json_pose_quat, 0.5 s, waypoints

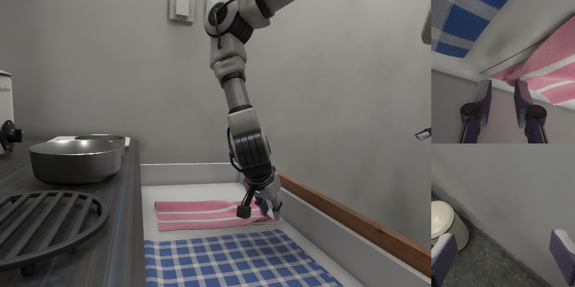R 565 -526 867, 61 54 -58, 65 -76 -1, 96. L 286 345 703, 34 -48 -81, 82 57 0, 26. Camera -279 680 974, 94 -29 -16, -29 -96 6
{"right": {"position": [0.565, -0.526, 0.867], "rotation": [0.166, -0.834, -0.307, -0.428], "gripper": 0.096}, "left": {"position": [0.286, 0.345, 0.703], "rotation": [0.273, 0.440, 0.844, -0.140], "gripper": 0.026}}

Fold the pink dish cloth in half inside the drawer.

{"right": {"position": [0.566, -0.526, 0.867], "rotation": [0.165, -0.834, -0.307, -0.428]}, "left": {"position": [0.288, 0.351, 0.722], "rotation": [0.273, 0.441, 0.843, -0.141]}}
